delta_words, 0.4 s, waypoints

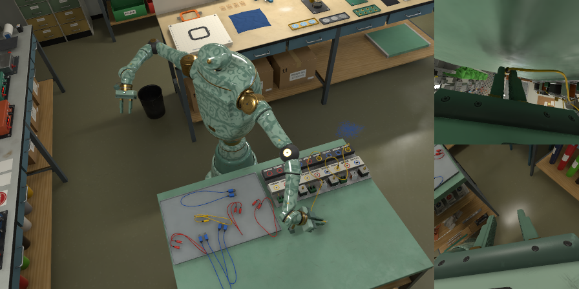R -657 1397 1451, -12 71 -69, -98 1 18, 40. L 358 1606 812, 81 57 13, -16 0 99, 10. Base. Camera 1640, -7 77 64, 100 9 0

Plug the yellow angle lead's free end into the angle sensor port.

R right 0 L left 35 up 114 away 1 tipnear 22 ccw 7 tipleft 14 close 9 B500500500
